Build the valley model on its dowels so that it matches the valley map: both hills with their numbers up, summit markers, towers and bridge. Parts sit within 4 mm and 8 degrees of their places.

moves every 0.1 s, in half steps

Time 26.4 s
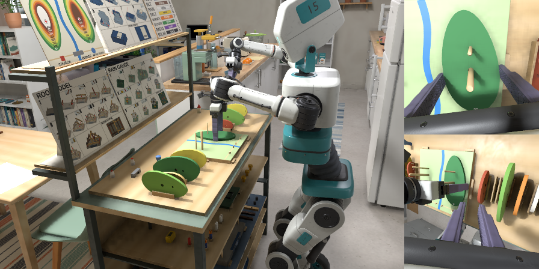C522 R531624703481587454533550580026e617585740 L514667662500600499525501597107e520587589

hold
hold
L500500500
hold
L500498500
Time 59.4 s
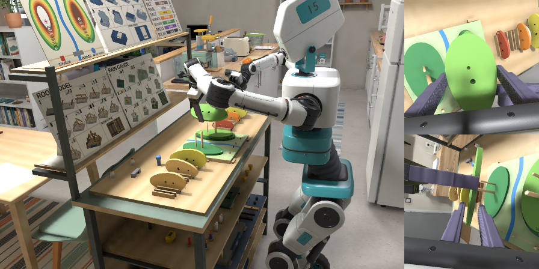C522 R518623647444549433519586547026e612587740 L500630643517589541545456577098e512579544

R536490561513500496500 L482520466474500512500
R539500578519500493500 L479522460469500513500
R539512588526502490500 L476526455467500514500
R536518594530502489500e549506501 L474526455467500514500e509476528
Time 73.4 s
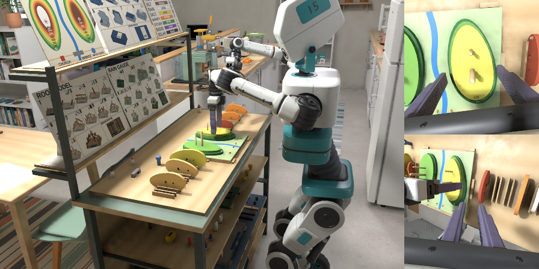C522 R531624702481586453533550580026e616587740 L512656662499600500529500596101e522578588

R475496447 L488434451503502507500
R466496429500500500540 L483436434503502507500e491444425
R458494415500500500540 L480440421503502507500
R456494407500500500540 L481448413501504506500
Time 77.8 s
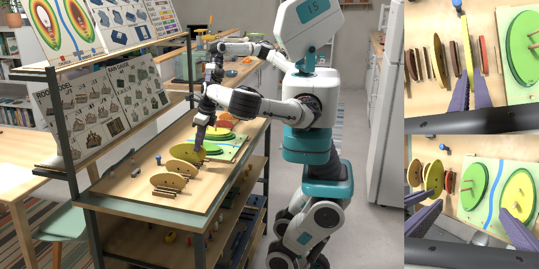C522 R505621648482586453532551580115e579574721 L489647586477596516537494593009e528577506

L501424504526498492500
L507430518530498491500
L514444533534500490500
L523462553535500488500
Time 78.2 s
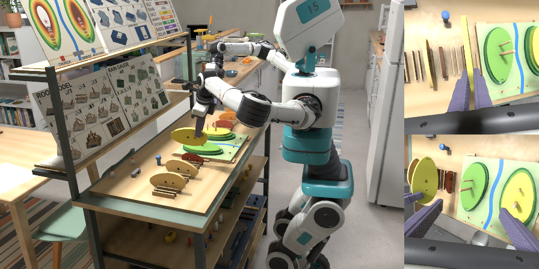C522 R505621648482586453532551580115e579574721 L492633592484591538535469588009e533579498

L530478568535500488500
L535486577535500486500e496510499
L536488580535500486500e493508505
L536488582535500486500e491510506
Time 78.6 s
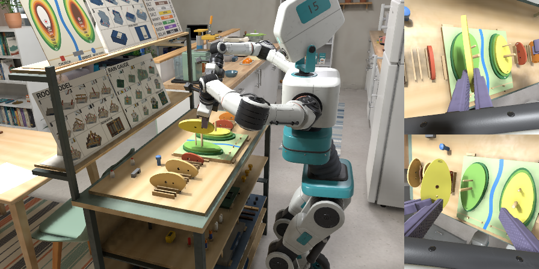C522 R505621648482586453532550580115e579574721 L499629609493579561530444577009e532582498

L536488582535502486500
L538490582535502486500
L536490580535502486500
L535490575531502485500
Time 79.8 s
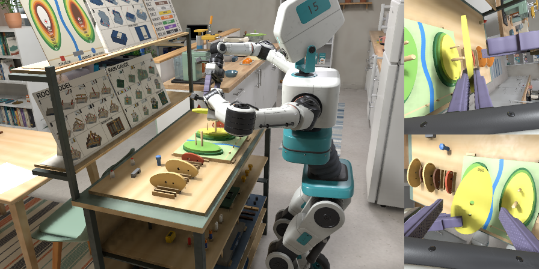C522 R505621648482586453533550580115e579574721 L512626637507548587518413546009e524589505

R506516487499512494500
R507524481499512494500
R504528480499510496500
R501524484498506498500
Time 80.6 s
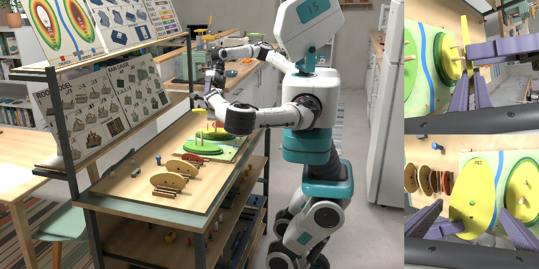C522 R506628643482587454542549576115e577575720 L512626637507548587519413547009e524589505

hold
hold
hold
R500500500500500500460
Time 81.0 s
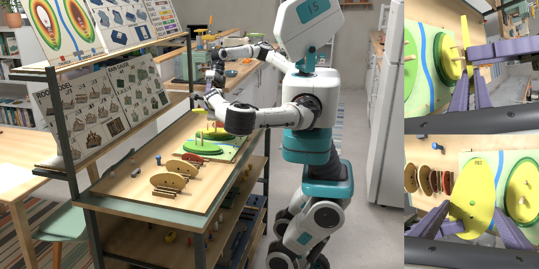C522 R506628643482587454542549576088e577575720 L512626637507548587519413547009e524589505

R500500500500500500490
R500500500500500500490
R500500500500500500490 L500500500500500500517
hold
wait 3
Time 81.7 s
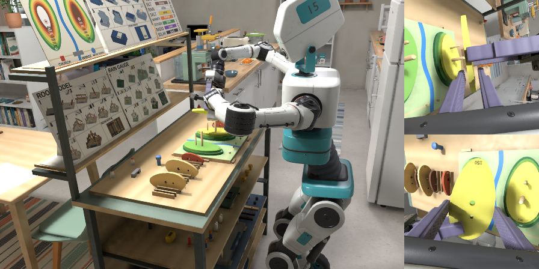C522 R506628643482587454542549576088e577575720 L512626637507548587519413547026e524589505

hold
R500500498500498502500 L500498498
R498502498503488505500 L498494487
R495504495508474510500 L497488473
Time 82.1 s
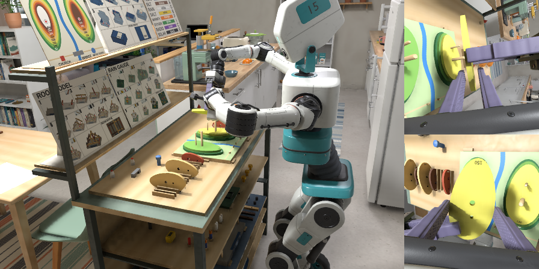C522 R505628643483587454535549580088e577575720 L511625635507549587519414547026e525589504

R492506490517450517500e474500477 L492484452496500501500
R488508486524430527500e465500467 L486486430491500504500
R485510483527418531500e462504463 L476496417484500509500
R483512483529410534500e462506461 L467510411478498510500
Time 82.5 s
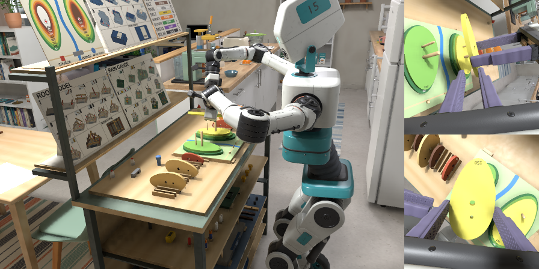C522 R503630639488592463477534591088e569576713 L507623619504556583522419554026e532591495

R483512483527408531500e463506459 L461518410471498513500
R483514483526406527500e463506455 L460524407469498515500
R483512483524404525500e464506451 L458526405469498515500
R483512483524402523500e466508449 L458528405469500513500
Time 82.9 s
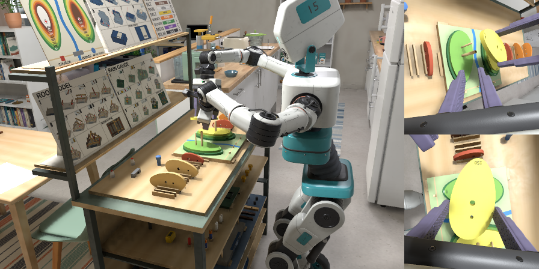C522 R499633635493596474416508553088e561577703 L499628598496573568529436571026e539591489

R485512481523402520500e467508447 L458528407467500512500
R483512481521402518500e471506446 L460528407467498512500
R483512483520400514500e473508444 L458528405467498512500
R483512483519400509500e474510440 L458528405467500512500
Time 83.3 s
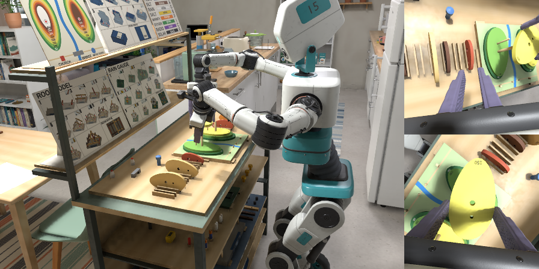C522 R495636631498599487405494469088e553580687 L489635575487588547535460585026e543592486

R483512483517400507500e477508437 L458526407465500512500
R485512483517400505500e481508436 L458526405466500510500
R486516485515412505500e486508445 L458526405466500510500
R488518488511428504500e491506460 L460526407468500510500
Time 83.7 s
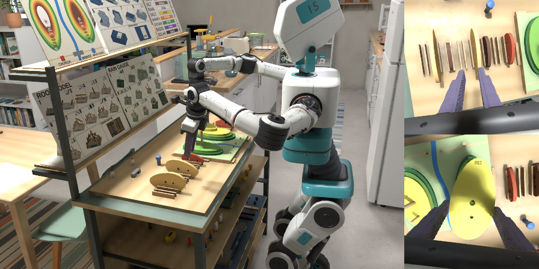C522 R492639628501600497440498420088e550582677 L481640556481595526537482591026e544592486

R491516492508454501500e496508475 L464528418470500509500
R497512495504478501500 L468528431474500508500
R498506498502490500500 L476524453482502507500
R500502500 L484520475489500504500
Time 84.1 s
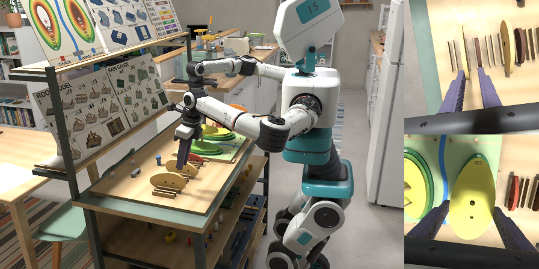C522 R491642627500600501455501411088e549583673 L475645543476596511538499593026e545594485

L492512488
L496504497
hold
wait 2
R500500500498502502500 L500500502
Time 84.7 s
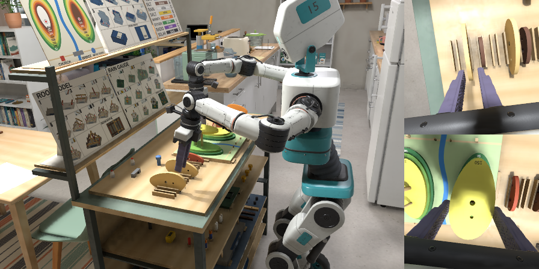C522 R491642627500600501455501411088e549583673 L474647542476597510537500593026e544594485

R500504500
R500510500 L500502500
R500514498 L498504498
R500518498 L497508495
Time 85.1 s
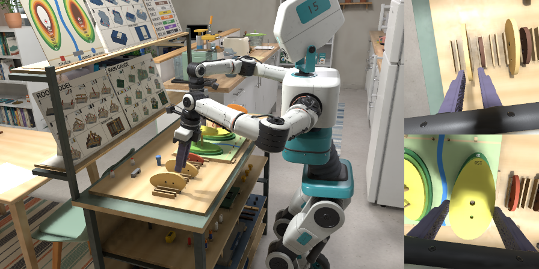C522 R491644627500600499454499411088e549584675 L474647542476597510537500593026e544594485

R502522500 L497518495
R500528502 L494526497
R500540500 L492532501
R500550500 L491532503
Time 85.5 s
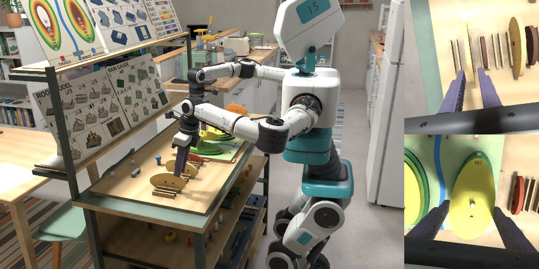C522 R491651627500600500454500411088e548588676 L472652542476597510537500593026e544595485

R500552500 L491530503
R500548500e497518504 L493524503
R500532500 L497518504
R500516498 L498510502
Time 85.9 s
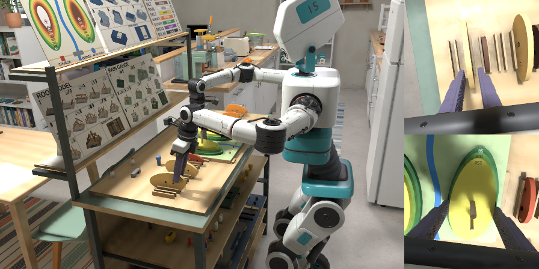C522 R491661627500600500454500411088e548592677 L471658542476597510537500593026e543595486

hold
hold
R500504500500500500514 L500500500498500500474
hold
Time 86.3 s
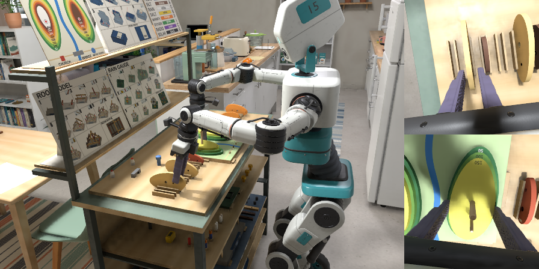C522 R491661627500600500454500411088e548592677 L471658542476597509537501593026e543595486

hold
hold
hold
hold
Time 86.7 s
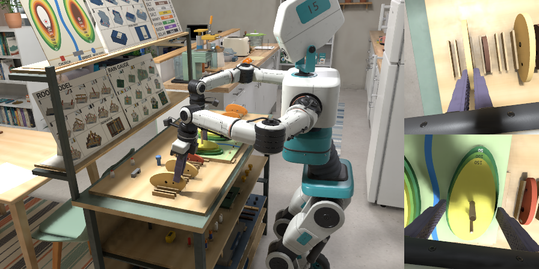C522 R491661627500600500454500411102e548593677 L471658542476597509537501593009e543595486

R500496500
R502486502498500500500 L500492502
R503474505496500501500 L500482502502500500500
R509454516489498504500 L500462502506500499500
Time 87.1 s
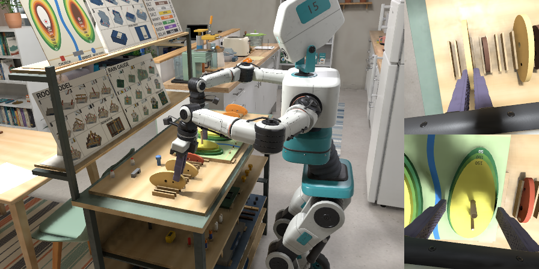C522 R491658627499600498454498411102e548591678 L471657542476597509537501593009e543595486

R517434528482496507500 L504444503509500497500
R525422539476496512500 L508434514515500497500
R530416546469494513500e552480615 L512434524519500495500
R534416551467494512500e561488611 L520446546522500492500
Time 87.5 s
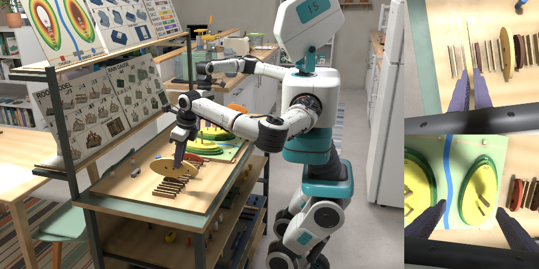C522 R497642635491598480458478412102e556586700 L472643545478596519537490592009e544594486

R534416551467494512500e567500601 L528462570524500492500
R530422546469494513500e564508585 L535476586526500492500
R525432541474494512500e555512565 L540484593528500491500
R519452530482496507500e539510542 L540488595526498490500e495494505
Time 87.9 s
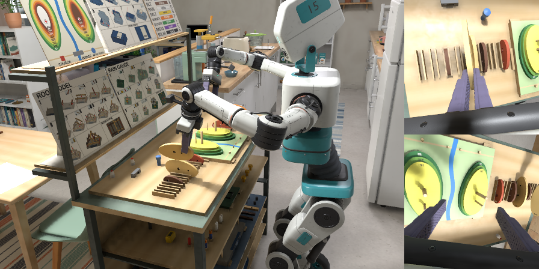C522 R503624646482589458466454418102e571587719 L480637563484591537536470588009e542592487

R511472516489498504500e524504523 L540488595526500490500e493492505
R505488507 L542486595526500490500e490492508
L542486595526500490500
L540486595526502490500
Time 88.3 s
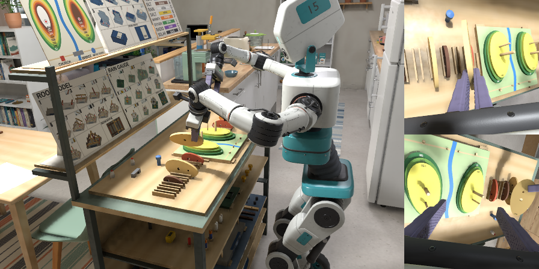C522 R505621648481586454467450420102e574588722 L489634585490584554532451581009e540591489

L540486597528502489500
L542486597526500488500
L542486595526500490500
L540488595526502490500e476496522
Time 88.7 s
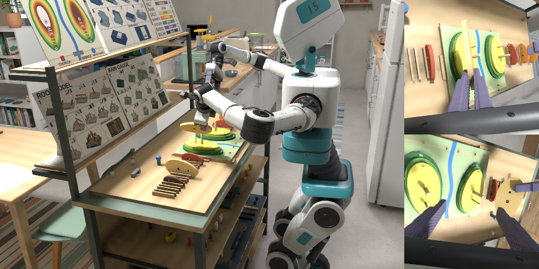C522 R505621648481586454467450420102e574588722 L498631606497572569528434570009e535590493

L540486595526502488500e470494531
L540486595524502488500e468498533
L540486593524502488500e467500535
L534490581522502490500
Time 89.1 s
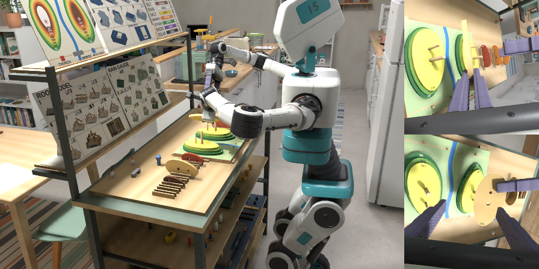C522 R505621648481587454467450420102e574588722 L507628627505558582522420555009e527589501

L527492566519500493500
L519494544513500496500
L508496522507500497500
L503498509
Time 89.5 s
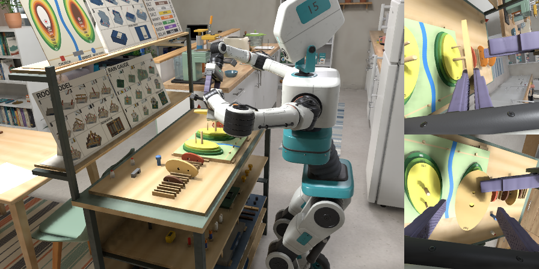C522 R505621648481587454467450420102e574588722 L512626638507549587519414547009e523590506

hold
hold
hold
R503508494496504497500
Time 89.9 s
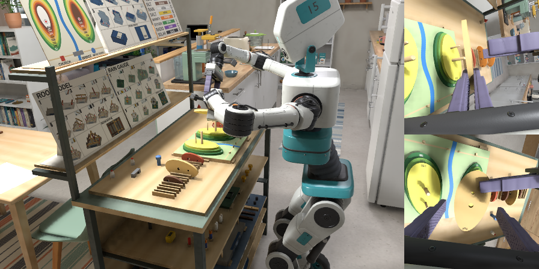C522 R505621648481586453467450420102e574588722 L512626638507549587519414547009e523590506

R506518487497508495500
R506526481497510493500
R502530478497508493500
R499526484
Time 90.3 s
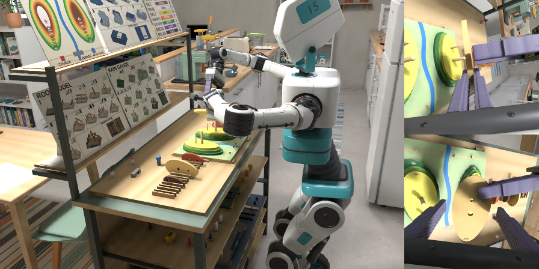C522 R506627643482586453460449424102e573590722 L512626638507549587519414547009e523590506

R497518491500502500460
R499508496500502500460
R500502498500500500460
R500500500500500500460
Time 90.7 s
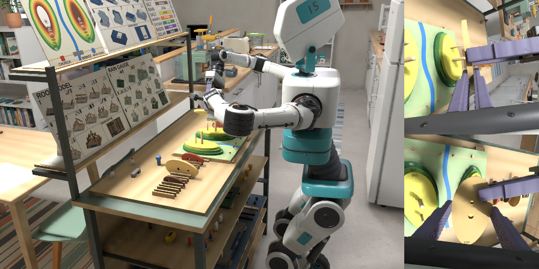C522 R505628643482586453459450424078e572591722 L512626638507549587519414547009e523590506

R500500500500500500490
R500500500500500500490
R500500500500500500490 L500500500500500500517
hold
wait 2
